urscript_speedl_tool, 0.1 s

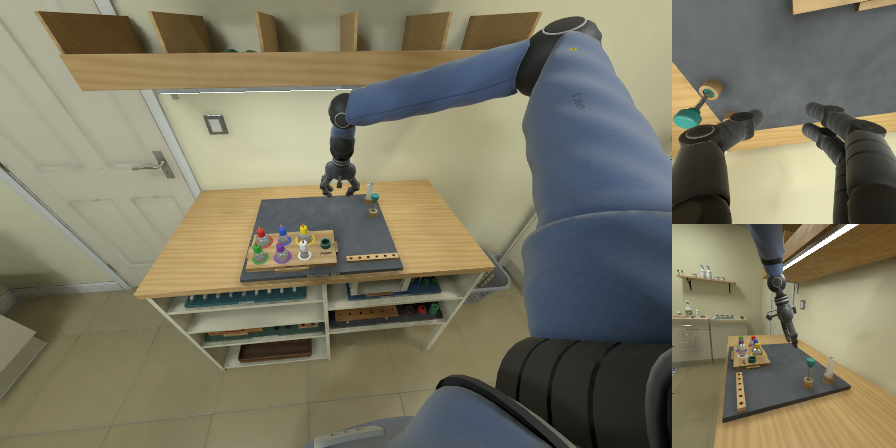R 12 512 778, -3 93 36, -99 -7 11, 52, tips 0 -38 176, 15 37 178, -15 36 178. Base. Head -20 41. Camera 672, 0 66 75, 100 0 0

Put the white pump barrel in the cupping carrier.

speedl(in_tool([-0.155, -0.168, 0.051, -0.01, -0.36, 0.01]), a=5)
rq_move(166)
set_thumb([0.000, 0.000, 0.000])
set_index([0.000, 0.000, 0.000])
set_middle([0.000, 0.000, 0.000])
set_base([0.000, 0.000, 0.00])
set_head([0.00, 0.00])
